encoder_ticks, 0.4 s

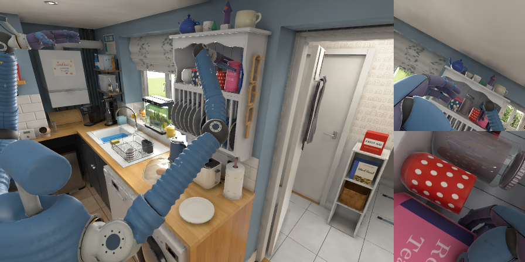R joints 136 42 -93 55 34 -90 -28, 740 -712 875, -12 -92 -36, 99 -15 5, 99, tips 16 -30 135, 24 84 143, 7 83 144, -11 79 136. L joints 110 31 -26 96 -89 67 -87, 458 79 994, -14 -98 -11, -94 17 -31, 116, tips 15 27 139, 23 -111 142, 6 -111 142, -11 -111 137. Torso joints 424. Camera -446 -518 935, 93 2 -36, 3 -100 2
3599,2525,987,2677,2435,1024,1734,99,16,-30,135,24,84,143,7,83,144,-11,79,136,3296,2400,1757,3135,1041,2810,1054,116,15,27,139,23,-111,142,6,-111,142,-11,-111,137,424

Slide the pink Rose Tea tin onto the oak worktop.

3629,2559,985,2806,2447,930,1767,84,15,-20,139,24,76,142,7,79,142,-10,74,135,3294,2401,1757,3137,1040,2810,1054,116,15,27,139,23,-111,142,6,-111,142,-11,-111,137,424
